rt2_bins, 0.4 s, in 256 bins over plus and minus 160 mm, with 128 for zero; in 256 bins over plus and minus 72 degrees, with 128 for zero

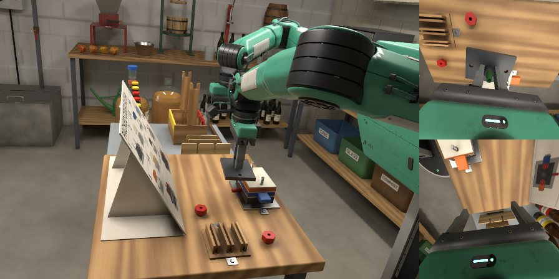R 469 -348 165, 0 1 -100, 100 6 0, 100. L 467 -142 125, 0 1 -100, -6 -100 -1, 23. Camera 708 641 529, -18 -90 -39, -98 15 10

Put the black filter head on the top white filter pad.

0 145 85 139 128 128 128 23 118 112 128 129 128 138 255
